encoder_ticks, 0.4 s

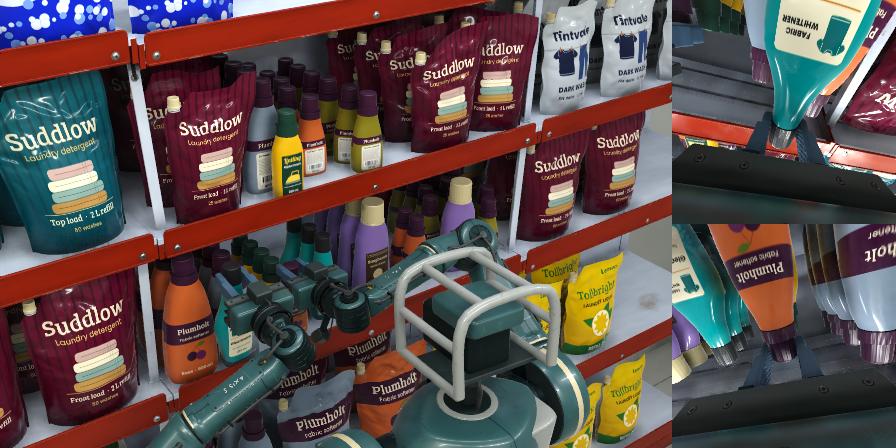R joints 130 4 -92 105 43 -97 100, 473 70 1214, 100 0 -5, 0 100 1, 32. L joints 97 59 -40 140 41 -93 60, 404 233 1283, 99 0 14, 0 100 0, 33. Torso joints 283. Base. Camera -830 854 2121, 73 -50 -47, -56 -83 0
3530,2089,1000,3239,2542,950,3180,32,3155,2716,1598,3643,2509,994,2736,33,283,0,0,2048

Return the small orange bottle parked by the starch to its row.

3555,2174,1021,3349,2571,922,3186,0,3183,2583,1509,3627,2411,918,2771,0,284,0,0,2048
